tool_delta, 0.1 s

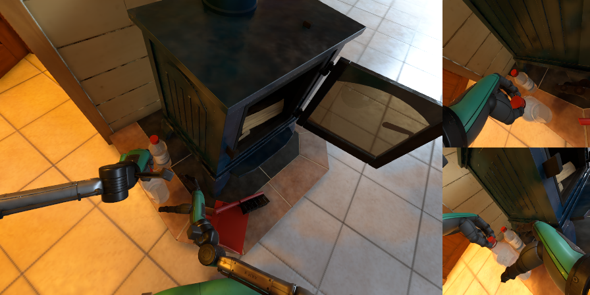R -101 614 181, -85 35 39, 42 1 91, 96, tips 15 -12 123, 21 106 124, 4 106 125, -13 107 122, -28 104 102. L -179 592 240, 2 100 0, 12 0 -99, 24, tips 14 -26 124, 21 -63 126, 4 -66 125, -12 -58 122, -28 -60 109. Camera 979, 7 87 49, 100 -8 0

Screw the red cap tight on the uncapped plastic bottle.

R500500500t500500500i500500500r500500500l500500500 L505504489500500481485t504466486i499521491m501514495
